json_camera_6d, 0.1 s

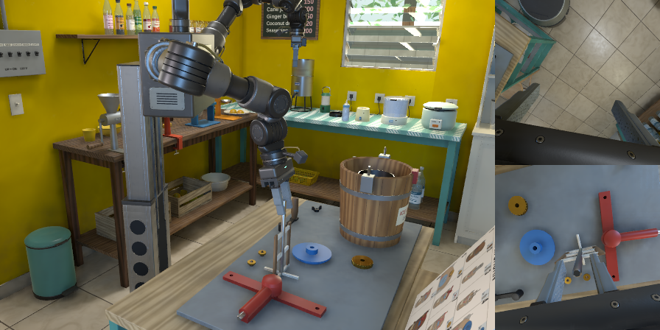R 97 111 1074, 21 96 17, -48 25 -84, 38. L 220 -466 1877, -1 95 30, 12 -29 95, 110. Base. Camera 640, 1 -95 -30
{"right": {"position": [0.097, 0.111, 1.074], "rotation": [0.853, -0.096, -0.513, -0.478, 0.253, -0.841], "gripper": 0.038}, "left": {"position": [0.220, -0.466, 1.877], "rotation": [-0.992, -0.049, 0.113, 0.123, -0.295, 0.948], "gripper": 0.110}, "base": [0.000, 0.000, 0.000]}

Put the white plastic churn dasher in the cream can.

{"right": {"position": [0.097, 0.114, 1.075], "rotation": [0.852, -0.097, -0.514, -0.478, 0.255, -0.841], "gripper": 0.038}, "left": {"position": [0.220, -0.466, 1.877], "rotation": [-0.992, -0.048, 0.113, 0.123, -0.295, 0.948], "gripper": 0.110}, "base": [0.000, 0.000, 0.000]}
